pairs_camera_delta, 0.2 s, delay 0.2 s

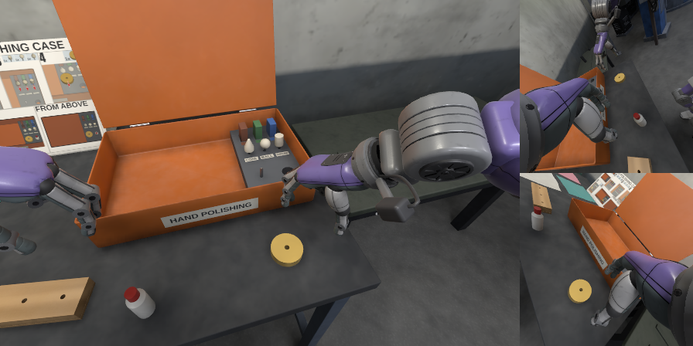R 90 68 416, 0 72 69, -76 -45 48, 86, tips 14 -4 124, 24 97 126, 6 97 125, -10 40 66. L -241 71 286, 0 72 70, -87 35 -36, 46, tips 15 -16 125, 24 -78 126, 6 -77 125, -10 -40 66. Base. Head -12 44. Camera 453, 0 -72 -69

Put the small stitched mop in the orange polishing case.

R: position x=-36 y=+33 z=+17 rotation rx=+0.5 ry=-0.7 rz=-0.6 grip=-1 thumb thumb_x=+0 thumb_y=+0 thumb_z=+0 index index_x=+0 index_y=+0 index_z=-1 middle middle_x=+0 middle_y=+0 middle_z=+0 ring ring_x=+0 ring_y=+0 ring_z=+0 | L: position x=+0 y=+0 z=+0 grip=-1 thumb thumb_x=+0 thumb_y=+0 thumb_z=+0 ring ring_x=+0 ring_y=+0 ring_z=-1 | base forward=+0 left=+0 turn_left=+0.0 | head pan=+0.1 tilt=+0.0
